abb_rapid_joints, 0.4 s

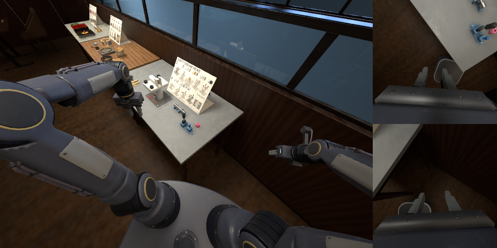R joints -45 0 -62 126 -20 28 -11, 392 -318 204, 40 4 -91, 8 -100 0, 52. L joints 25 4 9 99 -21 72 3, 373 380 283, 0 0 -100, 23 -97 0, 36. Torso joints 516. Base. Camera 43 21 742, 59 17 -79, 28 -96 0
T_ROB_R: MoveAbsJ [-44.6,-0.5,-61.6,125.7,-19.8,27.6,-10.6], vmax, fine, tool0;
T_ROB_R: g_MoveTo 51.6;
T_ROB_L: MoveAbsJ [25.3,3.6,9.2,99.4,-20.9,72.3,2.7], vmax, fine, tool0;
T_ROB_L: g_MoveTo 36.2;
Set_torso [516.1];
Set_base [0.0,0.0,0.0];

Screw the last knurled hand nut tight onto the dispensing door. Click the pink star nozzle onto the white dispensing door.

T_ROB_R: MoveAbsJ [-44.6,-0.3,-61.6,125.7,-19.5,27.5,-10.7], vmax, fine, tool0;
T_ROB_L: MoveAbsJ [25.2,3.7,9.2,99.3,-20.9,72.4,2.7], vmax, fine, tool0;
Set_base [55.6,-70.4,14.0];
